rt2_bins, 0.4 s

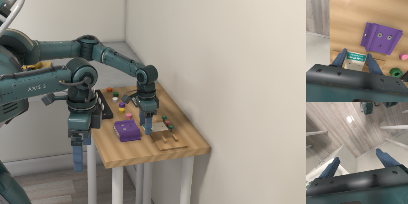R 394 -336 309, 0 0 -100, 0 100 0, 110. L 518 259 60, 1 0 -100, -36 93 0, 60. Base. Camera 588 -1384 976, -2 90 -44, 100 5 4

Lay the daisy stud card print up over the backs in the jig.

0 128 128 128 128 128 128 0 65 142 129 128 128 128 121 128 128 128
